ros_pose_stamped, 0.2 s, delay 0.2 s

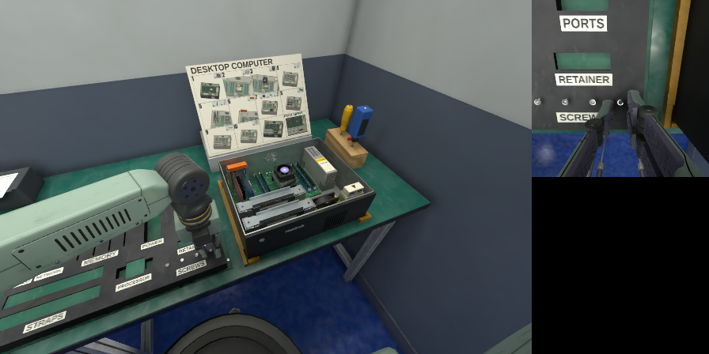R 517 10 22, 0 0 -100, 0 -100 0, 18. Base. Camera 233 -30 513, 67 -26 -69, -36 -93 0
pose: {position: {x: 0.5173, y: 0.0102, z: 0.0224}, orientation: {x: 1.000, y: 0.002, z: -0.001, w: 0.001}}
gripper: {position: 0.0176}
base: {forward: 0.0000, left: 0.0000, turn_left: 0.000}

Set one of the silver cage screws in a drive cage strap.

pose: {position: {x: 0.5175, y: 0.0100, z: 0.0185}, orientation: {x: 1.000, y: 0.006, z: 0.001, w: -0.003}}
base: {forward: 0.0000, left: 0.0001, turn_left: 0.000}
